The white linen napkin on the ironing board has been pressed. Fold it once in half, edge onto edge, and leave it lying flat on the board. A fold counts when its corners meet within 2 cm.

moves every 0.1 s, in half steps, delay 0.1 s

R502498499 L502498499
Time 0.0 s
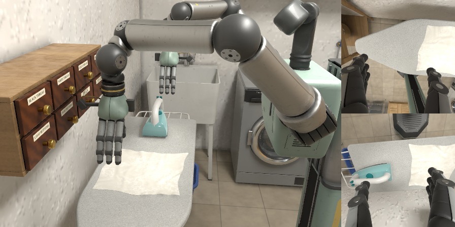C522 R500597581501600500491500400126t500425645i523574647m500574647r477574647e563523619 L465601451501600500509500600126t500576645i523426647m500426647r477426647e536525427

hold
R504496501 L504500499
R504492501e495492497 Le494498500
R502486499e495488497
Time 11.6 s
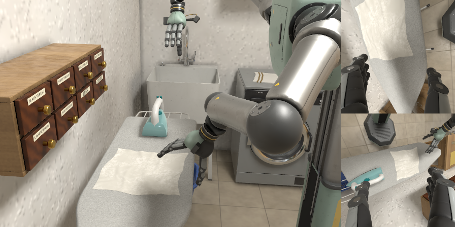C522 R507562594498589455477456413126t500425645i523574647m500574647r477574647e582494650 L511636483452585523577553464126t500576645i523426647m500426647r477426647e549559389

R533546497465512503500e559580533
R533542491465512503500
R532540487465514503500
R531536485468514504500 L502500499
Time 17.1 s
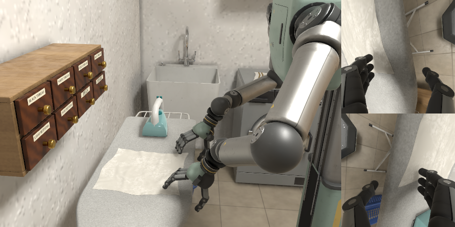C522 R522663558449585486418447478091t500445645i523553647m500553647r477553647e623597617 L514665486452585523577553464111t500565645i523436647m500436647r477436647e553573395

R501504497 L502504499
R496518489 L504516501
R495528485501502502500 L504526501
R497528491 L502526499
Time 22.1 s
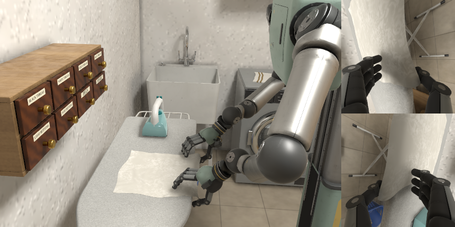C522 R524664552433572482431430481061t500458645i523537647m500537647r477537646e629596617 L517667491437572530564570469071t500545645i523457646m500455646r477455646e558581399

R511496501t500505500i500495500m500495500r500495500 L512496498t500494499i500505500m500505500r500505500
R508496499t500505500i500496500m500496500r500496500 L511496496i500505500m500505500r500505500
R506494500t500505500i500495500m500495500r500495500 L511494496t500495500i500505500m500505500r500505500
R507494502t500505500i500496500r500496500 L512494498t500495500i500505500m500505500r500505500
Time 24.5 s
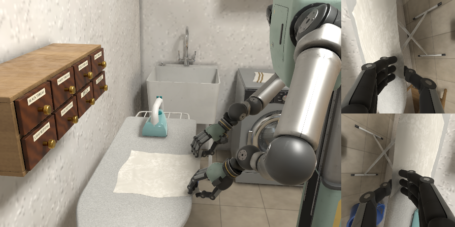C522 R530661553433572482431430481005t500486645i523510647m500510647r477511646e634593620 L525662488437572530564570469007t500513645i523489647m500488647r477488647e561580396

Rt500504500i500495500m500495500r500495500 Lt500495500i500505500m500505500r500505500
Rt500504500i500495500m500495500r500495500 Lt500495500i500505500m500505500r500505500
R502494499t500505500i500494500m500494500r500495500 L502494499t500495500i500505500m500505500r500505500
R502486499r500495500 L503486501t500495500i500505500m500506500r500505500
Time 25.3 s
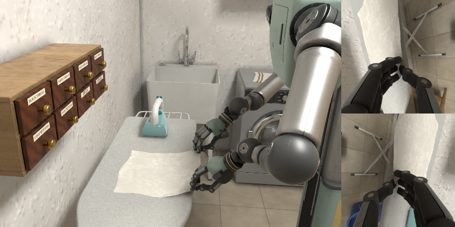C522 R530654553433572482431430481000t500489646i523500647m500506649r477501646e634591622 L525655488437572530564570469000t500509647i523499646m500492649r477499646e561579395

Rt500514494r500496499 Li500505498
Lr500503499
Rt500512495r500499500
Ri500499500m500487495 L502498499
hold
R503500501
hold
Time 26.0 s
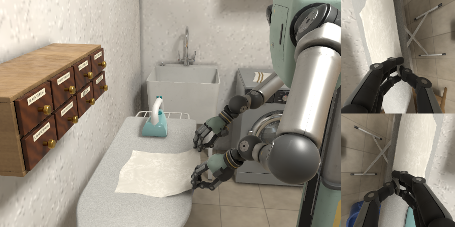C522 R530653553433572482431430481000t500492645i523496645m500508649r477497644e634591622 L525654488437572530564570469000t500507646i523503644m500491649r477503644e561578394

hold
R503498501
hold
R502492499499500496500 L503494501501500497500
R502478499496498489500 L503478501502504487500e480460479
R502464499492494482500e456476551 L503462501504506480500e469428464
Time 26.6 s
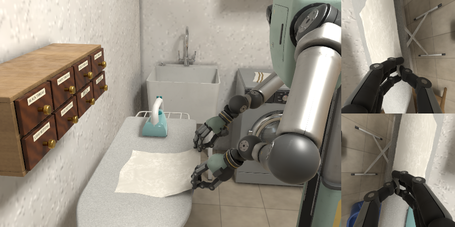C522 R530653554434573482430431481000t500492645i523496645m500508649r477497644e634591623 L525654488437572530565569469000t500507646i523503644m500491649r477503644e561578394

R501458497491494478500e433464564 L502456499504506475500e474420460
R502454499492494477500e420464563 L503454501503506476500e480424466
R506454500493494479500e414468552 L506452498503506478500e480436477
R508452499494494481500e406472540 L508450497504506480500e476442485
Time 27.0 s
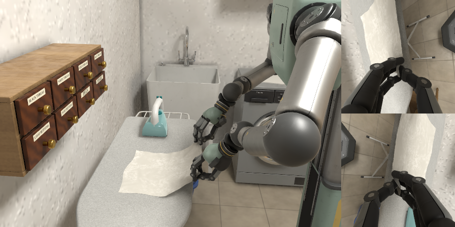C522 R530644553446580475421441482000t500492645i523495645m500508649r477497644e621584634 L525645489451580534574559468000t500507645i523504644m500490649r477503644e556563386

R508448499491494480500e392468532 L508446497503506478500
R509442501490494476500e386466523 L508440497503506476500
R508440504491494473500e390472511 L505436496504506473500
R507432502492492469500e394472504 L506428498504508469500
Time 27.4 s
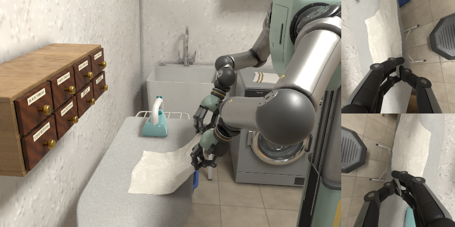C522 R532634553457585469415450481000t500492645i523495645m500508649r477497644e600578641 L526635489464585538580549466000t500506645i523504644m500490649r477503644e550551385

R510420499489492468500e399450506 L508418497503510465500
R512414498489492466500e407424518 L509412497503510465500
R515412499488490464500e420412520 L512408498503510463500
R514410497487490462500e434410518 L512408498504510463500
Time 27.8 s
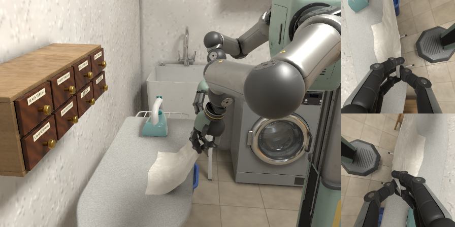C522 R533617553481590460407471479000t500492645i523495645m500508649r477497644e580567644 L528617488489590543588529462000t500506645i523504644m500490649r477503644e545538385

R511410496488490464500e447414513 L511410501504508463500
R508418497492492475500e463428510 L508420499504506473500
R506436498e480442509 L504436501
R506464498e489466504 L504462501
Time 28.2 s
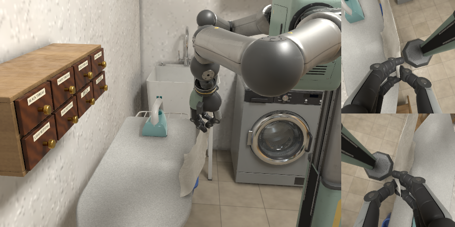C522 R536598553504589454404491475000t500492645i523495645m500508649r477497644e569549647 L530598488513588546590509457000t500506645i523504644m500490649r477503644e543529385

R506490498e499486504 L504490501
R499520498497500499500e503498501 L498522501
R492542501e505498503 L492544503
R482552502503502508500e503498501 L482552502499498509500
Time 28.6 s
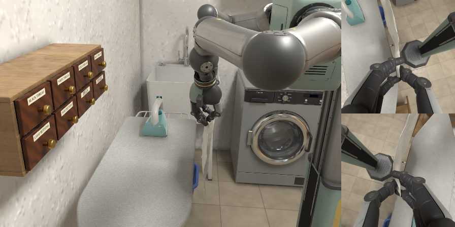C522 R536596553505588453404492474000t500492645i523495645m500508649r477497644e568544648 L530596488514588546590508457000t500506645i523504644m500490649r477503644e543528385

R471548501508504518500e497506499 L470548504496496518500
R455540504509506522500 L453540505495494523500
R437530506510508524500 L437530506496492525500
R422522507510508524500 L423522509496494527500
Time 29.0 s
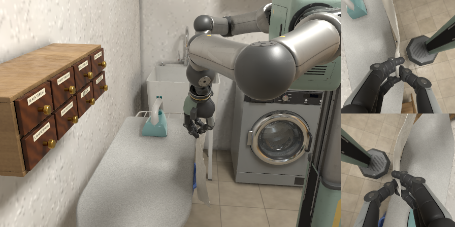C522 R530606553497590456404485476000t500493645i523495645m500508649r477497644e568545648 L524606488506590544590514458000t500506645i523504644m500490649r477503644e540532387

R414518508510506524500 L413518510494494527500
R413516510510506524500 L411516511494492525500
R412518508510508524500 L411516511496492525500
R417518509510508524500 L415516509496494525500e477508525
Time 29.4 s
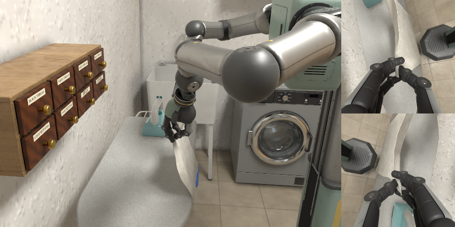C522 R510612555477590464407468479000t500493645i523495645m500509649r477497644e563549644 L503611491484590540587532462000t500506645i523504644m500490649r477503644e535535392

R422518507510506524500 L418516508496494525500e477506527
R430520506510506524500 L427518508496492527500
R437522506510506524500 L437522506494492527500
R451524504510506524500 L451526506494494525500
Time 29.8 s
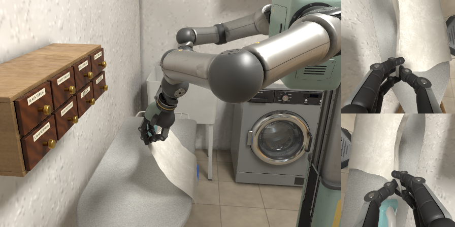C522 R493616557462588471412456481000t500493645i523495645m500509649r477497644e559553640 L486615492468588536582544465000t500506645i523504644m500490649r477503644e531538397

R463528502510508524500 L464528506496494525500
R479528501510508524500 L480526504496494527500
R494524500510506524500 L492524501496492527500
R502514499506504517500 L500516500497494518500
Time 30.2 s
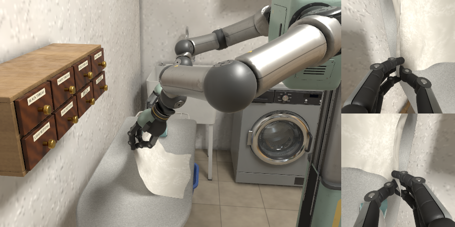C522 R481622558444581481421441481000t500493645i523495645m500509650r477497644e559558638 L474622494449580530573559466000t500506645i523504644m500490649r477503644e530544400

hold
hold
R502500499
hold
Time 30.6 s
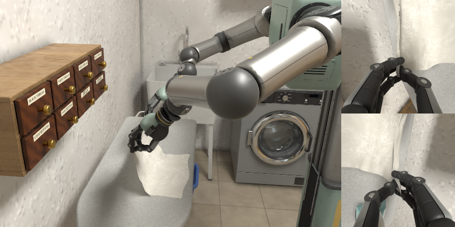C522 R481624558438577484426436481000t500493645i523495645m500509650r477497644e562561638 L474624494442576528569564468000t500506645i523504644m500490649r477503644e531547400

hold
hold
hold
hold
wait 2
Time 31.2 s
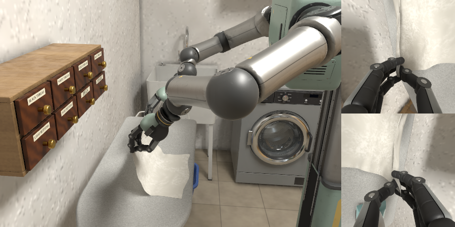C522 R481624558438577484426436481000t500493645i523495645m500509650r477497644e562561638 L474624494442576528569564468000t500506645i523504644m500490649r477503644e531547400

R510504499 L504508499
R520512497 L506520498
R523526499 L506534500
R518536498 L508540499e500514506
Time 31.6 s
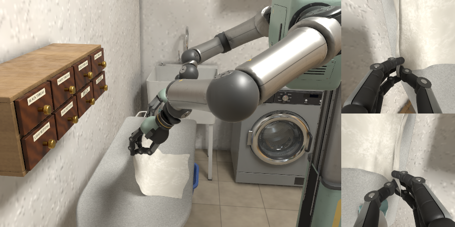C522 R483626557438577484426436481000t500493645i523495645m500509650r477497644e563561639 L474627493442577528569564468000t500506645i523504644m500490649r477503644e531548400

R520544497 L520544496
R524544496 L531542492
R535544492501500502500 L542544488501500502500
R544544492499500504500 L548546486
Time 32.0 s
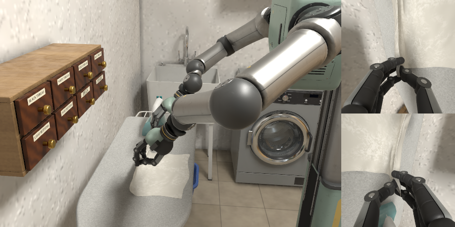C522 R487636557438577484426436481000t500493645i523495645m500509650r477497644e567565639 L479637493442577528569564468000t500506645i523504644m500490649r477503644e533552400

R549544490499500504500 L548546486501500504500
R550544492499500504500 L549544488
R546544491499500504500 L547542489501500504500e516522497
R544544492499500504500 L543542490502500506500e513522500
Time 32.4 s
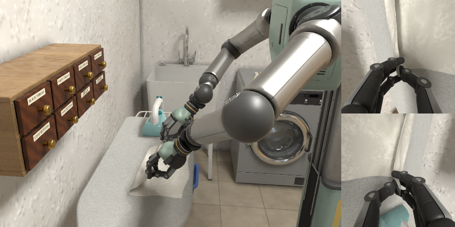C522 R496645555436575484427434481000t500493645i523495645m500509650r477497644e573569639 L488646490441575528568566468000t500506645i523504644m500490649r477503644e538557397

R541540491497500505500 L539540491
R539536491497500505500 L539538489503502503500
R535528492499500504500 L535528491504502505500
R532522494499500504500 L532522489
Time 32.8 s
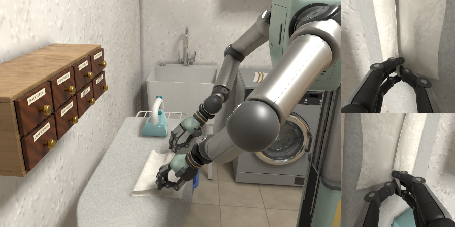C522 R505654553434573483429432482000t500493645i523495645m500509650r477497644e577574638 L496655488439573530566568468000t500506645i523504644m500490649r477503644e541562397

R524516496499500504500 L525516494501500504500
R520510497499500504500 L520512497501498504500
R516504499e499504498 L516504499
R516500499e497500499 L516500499501500502500
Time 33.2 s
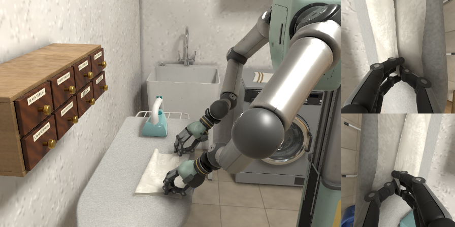C522 R511658552432571482431430482000t500493645i523495645m500509650r477497644e579577637 L502659487437571530564570470000t500506645i523504644m500490649r477503644e544566397

R514498497 L514498497
R509498497 L510498499
R506500498 L506500500
hold
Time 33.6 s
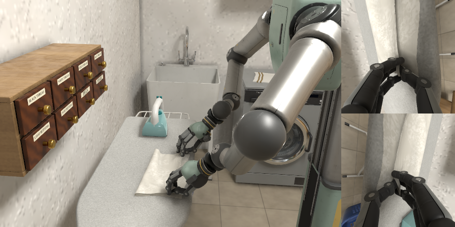C522 R513658552432571482431429482000t500493645i523495645m500509650r477497644e579577636 L504659486436571531564571470000t500506645i523504644m500490649r477503644e545567397

hold
L502498499
R504498499 L504498499
R508498499 L508498497
R510500499 L513500494
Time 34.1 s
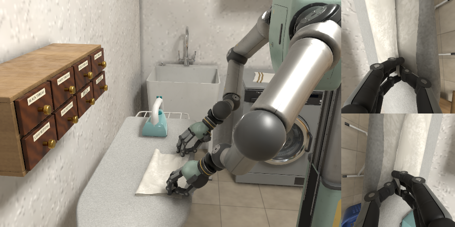C522 R513658552432571482431429482000t500493645i523495645m500509650r477497644e579578636 L505659486436571531564571470000t500506645i523504644m500490649r477503644e545567397

R510500499 L513500494
R509500497 L511500496
hold
hold
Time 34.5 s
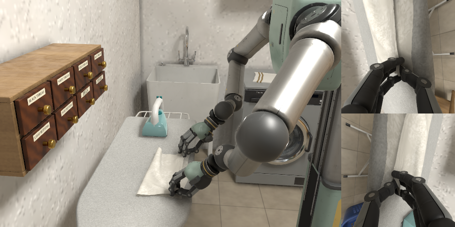C522 R515658551432571482431429482000t500493645i523495645m500509650r477497644e580578636 L507659485436571531564571470000t500506645i523504644m500490649r477503644e546567396

hold
R500496500 L501496502e492494503
R497494499t500508496i500502500m500488495r500502500 L499494503t500492497i500498501m500512496r500498501
R496494499t500502498i500508501m500495496r500507501 L497492503t500499499i500492502m500506497r500493502
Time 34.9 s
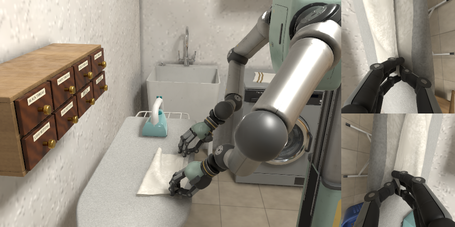C522 R515658551432571482431429482000t500493645i523495645m500509650r477497644e580578636 L507659485436571531564571470000t500506645i523504644m500490649r477503644e546567397

R497494499t500501500i500509502m500495497r500507502 L498494501t500500499
R502494499t500497500i500512502m500499497r500510502 L502494499t500504500i500489502m500502497r500490502
R507494502t500498500i500506501m500497497r500505501 L508494497t500502500i500495501m500506497r500496501
R518494504t500494501i500507501m500500497r500506501 L517494494t500505500i500494500m500502497r500495500
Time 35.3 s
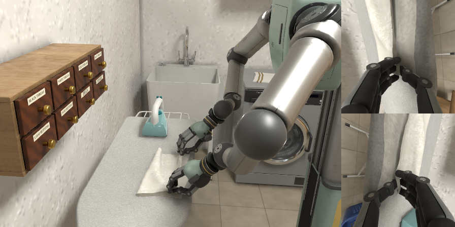C522 R514657551432571482431429482000t500493645i523503646m500510649r477504646e580578636 L506658486436571531564571470000t500507645i523497646m500490648r477497646e545566396

R527494506t500497500i500502500m500499497r500502500 L526496489t500503500i500497500m500503498r500498500
R537494509t500494500i500505500m500503498r500505500 L535494484t500506500i500494501m500498498r500495500
R542492511500500500500t500498500i500502500m500502501r500502500 L540490480499500498500t500502500i500498501m500498500r500497500
R543480509497498491500t500496500i500505500m500505502r500505500 L538482481501500489500t500504500i500495500m500494501r500495500
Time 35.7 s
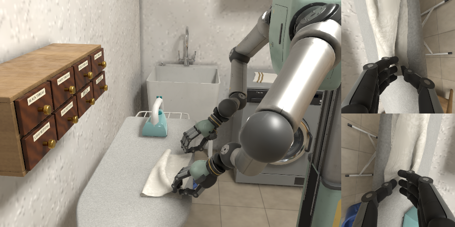C522 R520656553432571482431430482004t500488645i523509646m500509645r477509646e583577638 L512657483436571531564571470002t500512645i523491646m500492645r477491646e548567394

R536468507496498480500t500499500i500503500m500503502r500503500 L533468485502500480500t500501500i500498500m500497501r500497500
R523454507495500478500t500495500i500506500m500505500r500506500 L523452488501500477500t500504500i500495500m500494501r500495500
R518444503493498479500t500499500i500502500m500501500r500501500e485432537 L516442492501502477500t500501500i500498500m500498500r500498500
R513442502492498477500t500496500i500504500m500504500r500504500e466426530 L511442494501502477500t500504500i500496500m500495500r500496500
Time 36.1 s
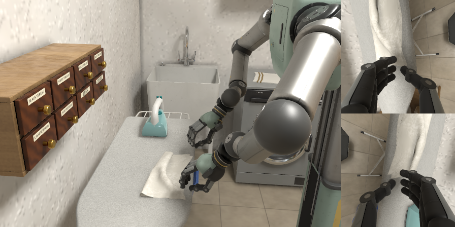C522 R527648554442578479423438484011t500485645i523514646m500514646r477514646e586569644 L518649480447579531573561470010t500515645i523487647m500487646r477487646e551558387

R508446504494498477500t500494500i500506500m500506500r500506500e460438518 L507448496501502478500t500506500i500493500m500494500r500493500
R504464507499498484500t500491500i500509500m500510500r500510500e468462506 L504464494499502484500t500510500i500490500m500490500r500490500
R504486505t500488500i500511500m500512500r500511500e484484501 Lt500512500i500488500m500489500r500489500
Ri500509500r500509500e493496498 L502496499t500510500m500490500r500491500
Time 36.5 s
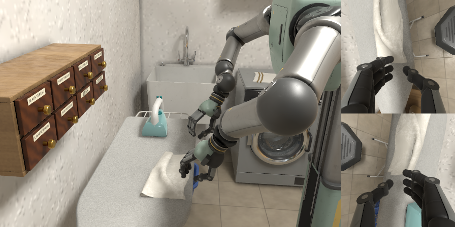C522 R529640555452585476416448484021t500480645i523519646m500519646r477519646e579557649 L520640479458585532580551469020t500520645i523481647m500482646r477481646e551547383

R504498499499500498500 Li500494500m500494500r500494500
hold
hold
hold
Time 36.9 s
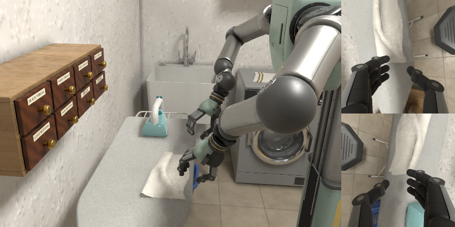C522 R529639555454585476415449484039t500471645i523527646m500527647r477528646e578556649 L520640479459585532580551469039t500529645i523473647m500473646r477473646e550546383

hold
R499500498500502500500
R488504489501508491500
R475506483504516482500
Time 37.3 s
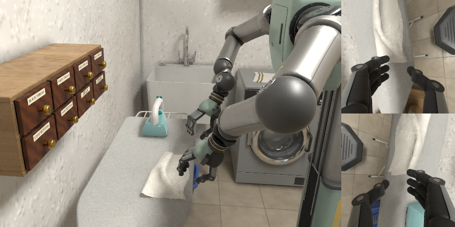C522 R529640555454586477414450485039t500471645i523528646m500528647r477528646e578557648 L520640479459585532580551469039t500529645i523472647m500472646r477472647e550546383

R457510478507522477500
R445516474509524476500
R442524473509526476500
R447528473508526474500
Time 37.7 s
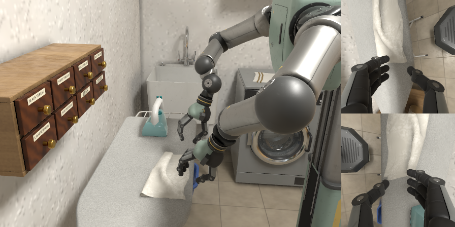C522 R518643550466593487406466498039t500471645i523528646m500528647r477528646e557561635 L520640479459585532580550469039t500529645i523472647m500472646r477472647e550546383

R456534475508524474500
R464538480507524477500e443506424
R474542485507524477500e452500432
R482542491507522477500e458496438
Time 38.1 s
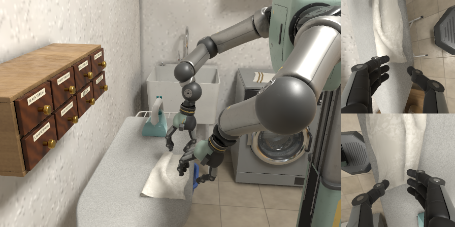C522 R509651545484599498402484515039t500471645i523528646m500528647r477528646e542564617 L520640479459585532580551469039t500529645i523472647m500472646r477472647e550546383

R490534495505516484500e475500458
R496526499e491506480
R503516501
hold
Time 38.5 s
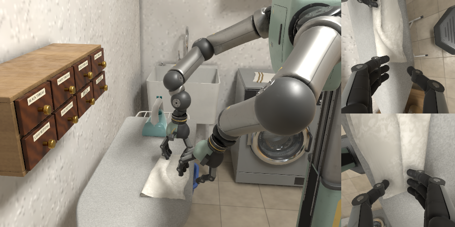C522 R507659544494600502403493523039t500471645i523528646m500528647r477528646e536564608 L520640479459585532580550469039t500529645i523472647m500472646r477472647e550546383

hold
hold
hold
R501504502
R503508503
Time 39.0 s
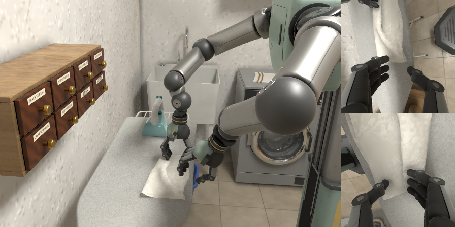C522 R507659544493600502403493523039t500471645i523528646m500528647r477528646e537564608 L520640479459585532580551469039t500529645i523472647m500472646r477472647e550546383

R505508503
hold
hold
Rt500498500i500501500m500501500r500501500
R499502504t500496500i500502500m500502500r500502500
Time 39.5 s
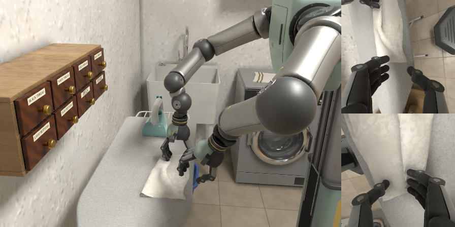C522 R507660544493600502403493523039t500471645i523528646m500528647r477528646e537565608 L520640479459585532580551469039t500529645i523472647m500472646r477472647e550546383

R497502505t500497500i500501500m500501500r500501500
R495502504t500493500i500504500m500504500r500504500 L503498501
R495502504498500501500t500496500i500501500m500501500r500501500
R496500506t500493500i500504500m500505500r500504500
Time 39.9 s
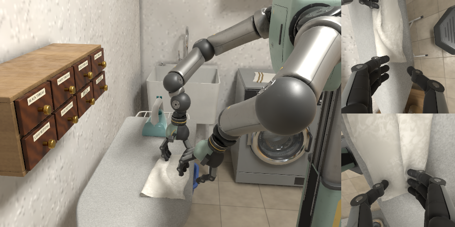C522 R507660544494600502403493523043t500468645i523529646m500529647r477529646e537565607 L520640479459585532580551469039t500529645i523472647m500472646r477472647e550546383

R496500506500500500500t500495501i500502500m500502500r500502500
R495502504t500492500i500505500m500505500r500505500
R494502502t500495501i500502500m500502500r500502500
R495502504500500500500t500493500i500505500m500505500r500505500
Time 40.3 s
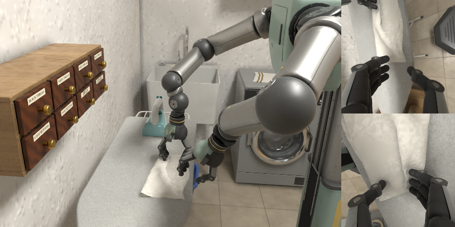C522 R505660545494600501403494523052t500463645i523533646m500533647r477533646e537565608 L520640479459585532580551469039t500529645i523472647m500472646r477472647e550546383

R495500504i500503500m500503500r500503500
R495500504500500500500t500493500i500506500m500506500r500506500
R495502504t500495500i500503500m500503500r500503500
R495502504t500493500i500505500m500505500r500505500
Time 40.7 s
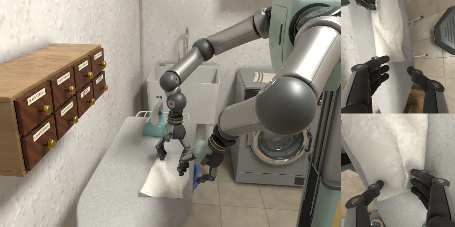C522 R504660545495600501403495523061t500458645i523536646m500536647r477536646e536564607 L520640479459585532580551469039t500529645i523472647m500472646r477472647e550546383

R495500504500500500500t500495500i500503500m500503500r500503500
R495500504t500493500i500506500m500506500r500506500
R495502504t500496500i500503500m500503500r500503500
R497502503500500500500t500494500i500506500m500506500r500506500
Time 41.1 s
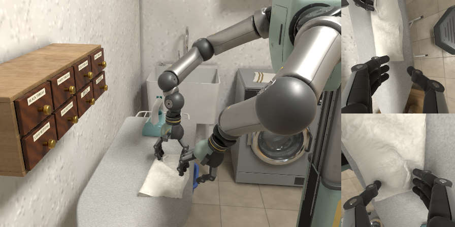C522 R502660546496600501403496523072t500451645i523541646m500541647r477541646e536564607 L520640479459585532580551469039t500529645i523472647m500472646r477472647e550546383

R497500503t500497500i500503500m500503500r500503500
R495500504t500495500i500506500m500505500r500506500
R495502504t500492500i500507500m500507500r500507500
R497502503500500500500t500492500i500507500m500507500r500507500
